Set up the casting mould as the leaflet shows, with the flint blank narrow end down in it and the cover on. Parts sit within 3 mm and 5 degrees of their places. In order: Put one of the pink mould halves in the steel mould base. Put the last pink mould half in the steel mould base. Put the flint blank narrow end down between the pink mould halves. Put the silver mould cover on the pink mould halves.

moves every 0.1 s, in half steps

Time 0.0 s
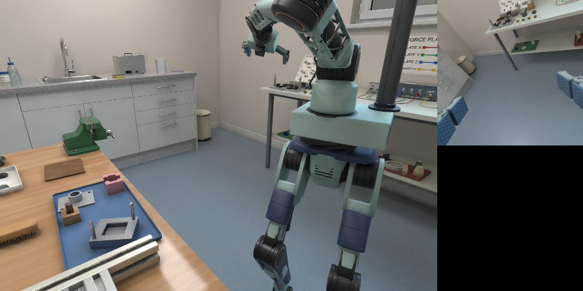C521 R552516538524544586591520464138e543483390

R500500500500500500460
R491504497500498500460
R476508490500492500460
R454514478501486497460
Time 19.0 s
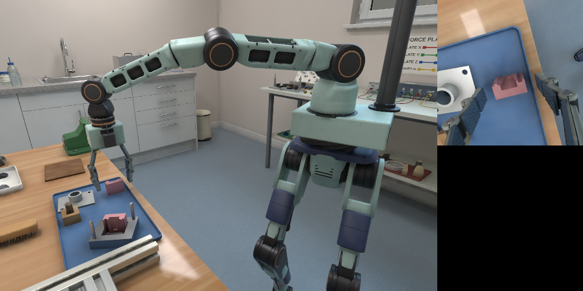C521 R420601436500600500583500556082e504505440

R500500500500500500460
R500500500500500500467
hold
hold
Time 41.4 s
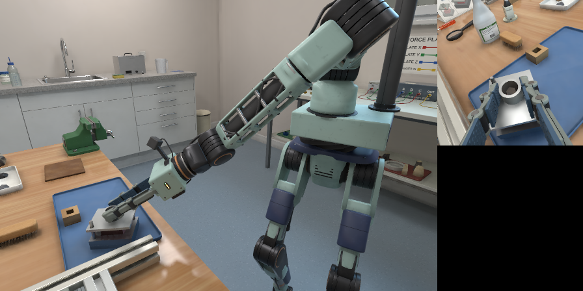C521 R442592384414551492490500600035e563494375

hold
hold
hold
hold
R500486500
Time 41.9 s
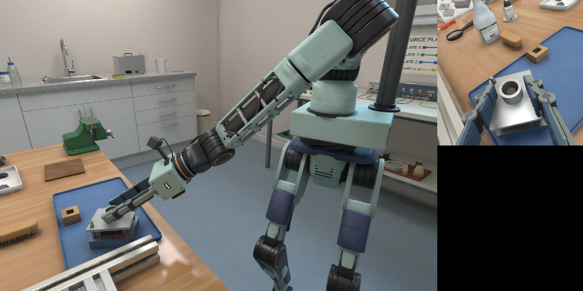C521 R442592384414551492490500600048e563494375

R500470500500500500532
R508448502
R521434505
R546432510e542428515
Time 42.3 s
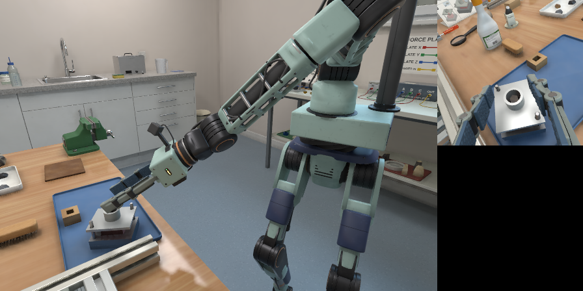C521 R444582384414551492490500600065e567485377

R567442517e558434514
R573452518e564446512
R566462515e561456511
R548472510
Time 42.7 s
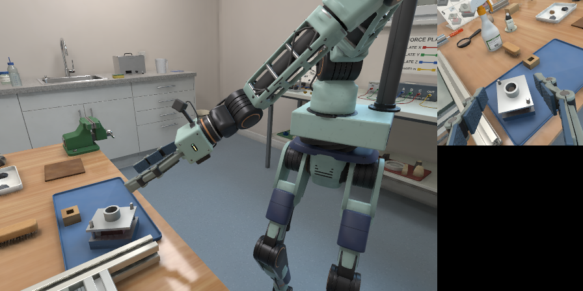C521 R459570388414551491490500600080e579472381

R531482506
R514492503
R504498502
hold
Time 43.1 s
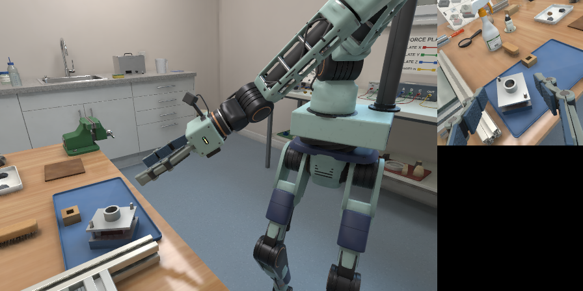C521 R463568389414551492490500600080e583469382

hold
hold
hold
hold
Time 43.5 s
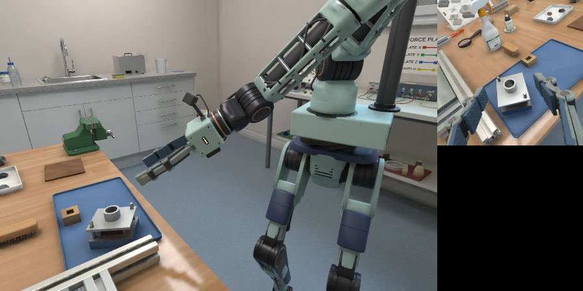C521 R463568389414551492490500600080e583470381

hold
hold
hold
hold
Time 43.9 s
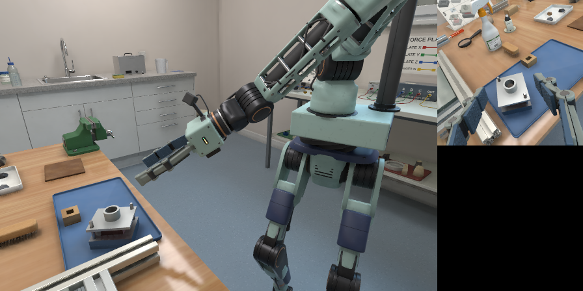C521 R463568389414551492490500600080e583470381

done
